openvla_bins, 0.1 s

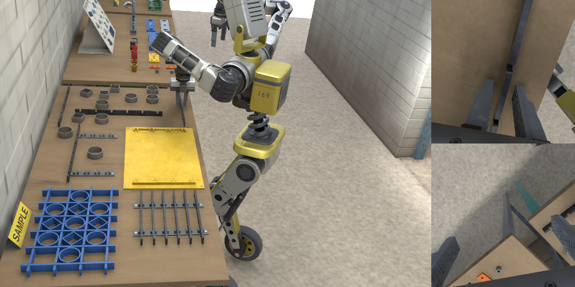R 13 -491 2242, -10 86 51, -38 44 -81, 110. L -159 -184 2169, -10 86 51, 99 1 17, 24. Base. Camera 975, 10 -86 -51

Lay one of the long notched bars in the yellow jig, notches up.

128 128 128 128 128 128 255 128 128 128 128 127 127 55 128 128 128
